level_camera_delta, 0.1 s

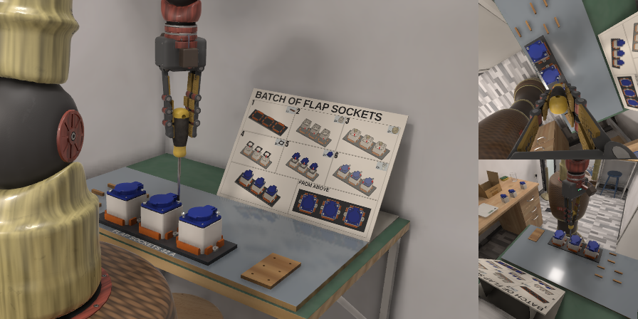R -107 307 1127, 0 100 0, 86 0 50, 31. Camera 559, 1 31 95, 100 -5 0

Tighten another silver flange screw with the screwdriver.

R500502500500501500491
